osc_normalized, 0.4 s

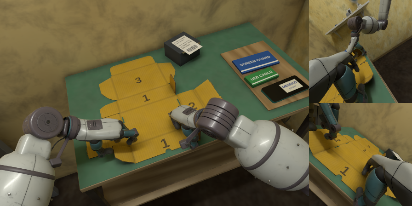R 620 33 2, 2 2 -100, 96 29 2, 28, tips 24 24 133, 25 91 135, 8 55 93. L 598 245 52, 4 -20 -98, -13 97 -20, 29, tips 24 -24 132, 25 -92 135, 8 -54 93. Base. Camera 197 147 710, 64 -5 -77, -20 -97 -10

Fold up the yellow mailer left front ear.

[0.000, 0.000, 0.000, 0.000, 0.000, 0.000, 0.48, 0.000, 0.000, 0.000, 0.000, 0.000, 0.000, 0.000, 0.000, 0.000, 0.027, -0.239, 0.113, 0.000, 0.000, 0.000, 0.56, -0.001, -0.002, -0.006, 0.000, 0.000, 0.000, 0.000, 0.000, 0.000, 0.000, 0.000, 0.000]
